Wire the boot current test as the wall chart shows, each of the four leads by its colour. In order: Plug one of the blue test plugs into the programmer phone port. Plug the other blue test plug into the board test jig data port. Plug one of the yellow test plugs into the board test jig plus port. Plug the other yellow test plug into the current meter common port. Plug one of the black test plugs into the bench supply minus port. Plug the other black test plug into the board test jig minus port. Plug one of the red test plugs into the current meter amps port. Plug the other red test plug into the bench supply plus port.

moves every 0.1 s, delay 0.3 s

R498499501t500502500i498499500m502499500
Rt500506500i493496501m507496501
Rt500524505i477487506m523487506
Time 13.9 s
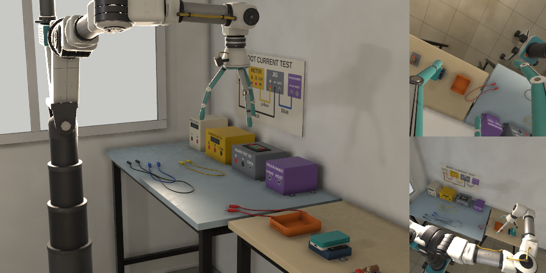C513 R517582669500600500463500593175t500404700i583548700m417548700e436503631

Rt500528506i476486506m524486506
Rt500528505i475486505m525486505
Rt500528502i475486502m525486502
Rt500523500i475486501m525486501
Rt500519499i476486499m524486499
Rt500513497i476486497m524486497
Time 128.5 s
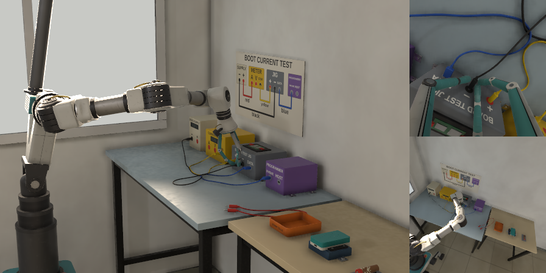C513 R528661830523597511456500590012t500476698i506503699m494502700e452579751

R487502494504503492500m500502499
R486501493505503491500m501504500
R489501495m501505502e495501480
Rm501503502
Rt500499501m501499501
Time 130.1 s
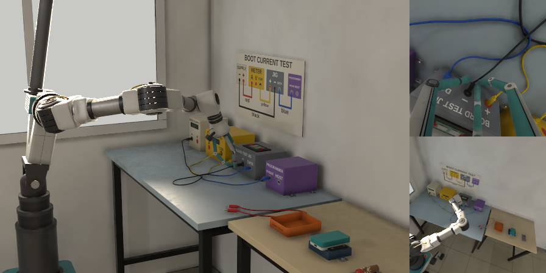C513 R525662828533593515459500591009t500478700i505502701m495502701e450579741

Rt500506498i489495495m511495495
R500499501t500511496i481490491m519490491
R501498502i482491492m518491492
R503497504
R504497504t500510497i481491492m518491492
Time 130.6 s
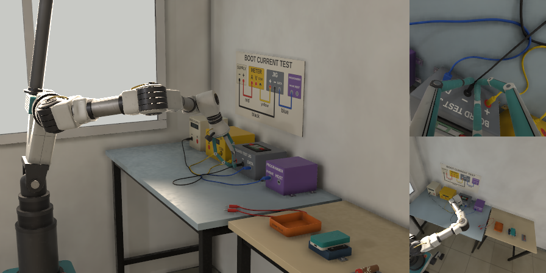C513 R525662828534593516458500591003t500485700i505501701m496501701e450579740

R505497504t500512496i478490490m520490490
Rt500514495i475488488m522488489
Rt500516494i472487486m524487487
Rt500518494i470486485m527485486
Rt500519493i467485483m529484484
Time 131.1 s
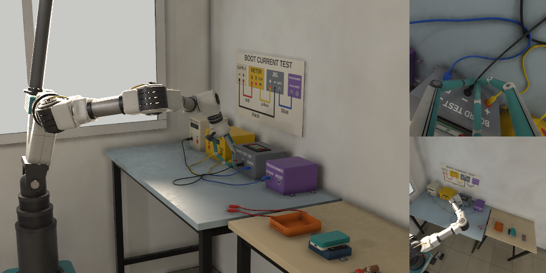C513 R525662828533593515458500591001t500486699i505500701m498500700e450579741

Rt500516495i471487486m525486487
Rt500510497i478491490m518490491
R503497503t500505499i484495494m512494495
R505497504
R506496504
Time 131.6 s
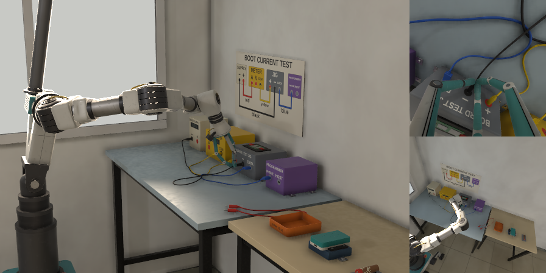C513 R525662828533593515458500591001t500487698i506500701m499500700e450579742

R507496505
R507497505
R507497505
hold
hold
hold
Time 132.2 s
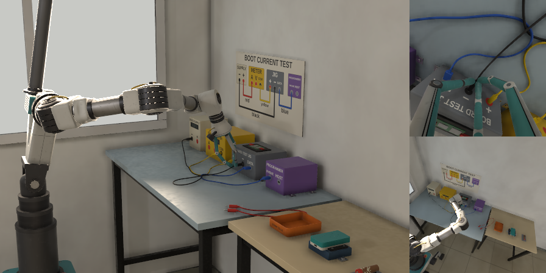C513 R526661829533593515458500591004t500486699i509500702m502501699e450579743

R504497504
R499498501
R495499499
R494499498
hold
hold
